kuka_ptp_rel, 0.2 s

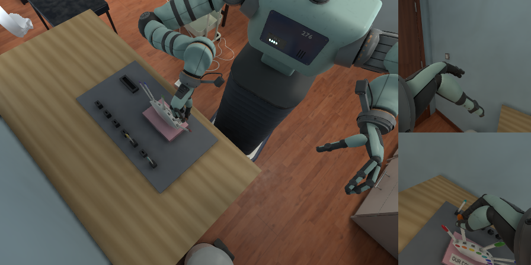R joints 50 52 -34 132 75 -118 127, 472 -146 188, 14 28 -95, 96 -27 6, 0, tips 13 31 105, 14 45 106, 5 34 57. L joints -46 121 70 141 57 -80 172, 466 227 394, 72 -43 -54, -66 -67 -35, 81, tips 13 10 103, 18 -89 104, 3 -89 105. Torso joints 240. Base. Camera 736 29 829, -36 -16 -92, -55 83 8

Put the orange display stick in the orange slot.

R: PTP_REL {A1 -1.26, A2 0.28, A3 -0.40, A4 0.95, A5 -2.05, A6 -0.20, A7 1.30}
